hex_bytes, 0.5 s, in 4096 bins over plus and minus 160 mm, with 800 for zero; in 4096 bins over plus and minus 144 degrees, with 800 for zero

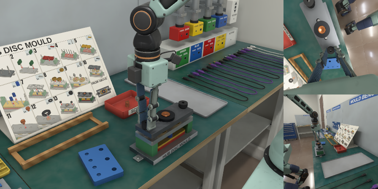R 14 438 686, 0 100 0, 61 0 -79, 27. Base. Camera 561, 0 46 89, 100 0 0

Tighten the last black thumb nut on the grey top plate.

8008008008008009D1B27800800800
